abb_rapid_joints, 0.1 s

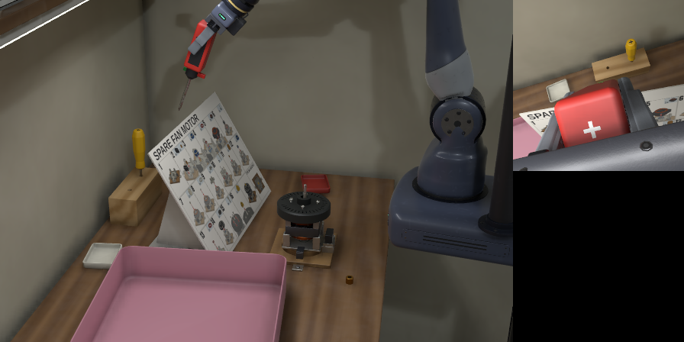R joints -6 19 78 1 41 -2, 628 67 443, 66 9 -74, 13 -99 0, 42. Torso joints 572. Base. Camera -75 1651 912, 31 -86 -41, -94 -34 0
MoveAbsJ [-6.4,19.3,77.8,1.4,40.8,-2.0], vmax, fine, tool0;
g_MoveTo 41.9;
Set_torso [572.3];
Set_base [0.0,0.0,0.0];

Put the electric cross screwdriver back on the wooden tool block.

MoveAbsJ [-6.5,28.0,68.7,1.2,41.3,-1.7], vmax, fine, tool0;
g_MoveTo 31.9;
